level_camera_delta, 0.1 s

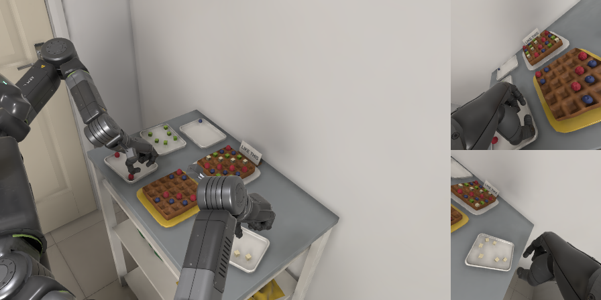R 87 654 515, -1 100 0, 74 0 67, 12, tips 15 27 125, 15 66 126, 6 44 74, -10 40 66, -22 39 60. L -214 773 826, -2 100 0, -69 -1 -72, 11, tips 18 -28 107, 17 -66 108, 7 -43 74, -9 -40 66, -22 -39 60. Base. Camera 827, 4 63 77, 100 -6 0

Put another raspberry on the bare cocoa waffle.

R500499500500500500499t500500500i500500500m500500500r500500500l500500500 L465499537499518501499t500500500i500500500m500500500r500500499l500500500 B500500500
